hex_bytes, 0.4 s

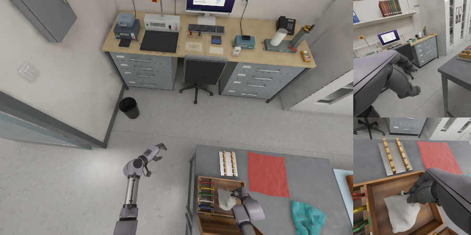R 353 971 -82, -38 92 -12, 73 37 58, 0, tips 13 38 126, 21 52 126, 5 52 126, -12 43 56, -28 40 51. L -89 887 151, 46 88 10, -39 30 -87, 43, tips 15 -18 124, 23 -76 125, 5 -76 125, -11 -40 66, -27 -37 59. Base. Camera 1867, 0 91 41, 100 0 0

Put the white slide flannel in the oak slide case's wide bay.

7CA849804828801814FE78008008008008008008008008008008008008008008008008008008008008008D3800800800800800800800800800800800800800800800800800800
